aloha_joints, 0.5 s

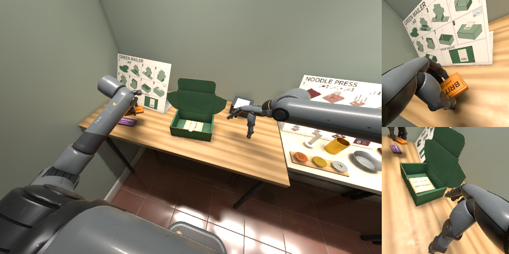R joints 91 68 -95 112 99 -32 22, 575 -61 932, -17 20 -96, 75 66 0, 96, tips 17 -19 119, 30 111 122, 6 113 121, -19 113 118. L joints 6 50 5 110 27 -85 46, 550 486 913, 3 0 -100, -82 -57 -2, 45, tips 17 -14 124, 26 -76 125, 6 -75 125, -15 -75 121. Torso joints 599. Head 18 47. Camera 126 25 1353, 65 21 -73, 31 -95 0
[0.109, 0.877, 0.092, 1.924, 0.471, -1.488, 0.795, 0.47, 0.017, -0.014, 0.124, 0.026, -0.076, 0.125, 0.006, -0.075, 0.125, -0.015, -0.075, 0.121, 1.583, 1.183, -1.650, 1.949, 1.729, -0.551, 0.391, 1.00, 0.017, -0.019, 0.119, 0.030, 0.111, 0.122, 0.006, 0.113, 0.121, -0.019, 0.113, 0.118, 0.599, 0.312, 0.820]

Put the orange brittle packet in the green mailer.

[0.176, 0.844, -0.085, 2.072, 0.484, -1.514, 0.774, 0.31, 0.018, -0.033, 0.121, 0.025, -0.065, 0.123, 0.006, -0.068, 0.123, -0.015, -0.072, 0.120, 1.583, 1.184, -1.650, 1.949, 1.729, -0.551, 0.390, 1.00, 0.016, -0.019, 0.119, 0.030, 0.114, 0.120, 0.006, 0.114, 0.121, -0.019, 0.113, 0.118, 0.599, 0.312, 0.820]
